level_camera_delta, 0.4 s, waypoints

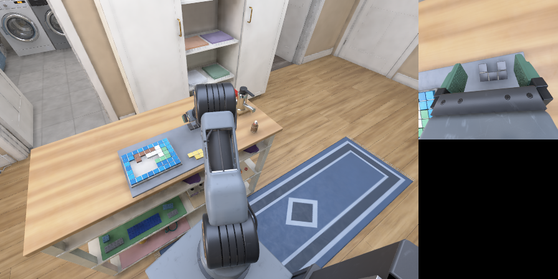R -83 631 745, -34 70 63, 88 0 47, 93. Base. Camera 1514, 0 74 67, 100 0 0

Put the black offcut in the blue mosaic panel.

R501503503500500500500 B500500500
